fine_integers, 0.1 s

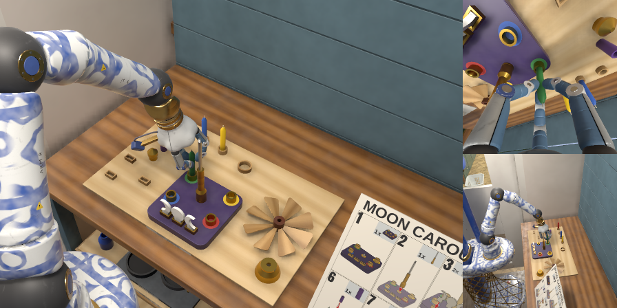R 517 69 99, 26 -12 -96, 89 42 19, 9, tips 0 -10 146, 11 7 146, -13 7 145. Camera -69 -437 921, 58 39 -72, 58 -81 3
51731,6921,9930,15499,23941,581,885,0,-978,14580,1092,705,14568,-1251,733,14547

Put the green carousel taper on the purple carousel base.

51723,6930,8835,15499,23952,557,0,0,91,14033,-341,-157,13712,99,-22,13778
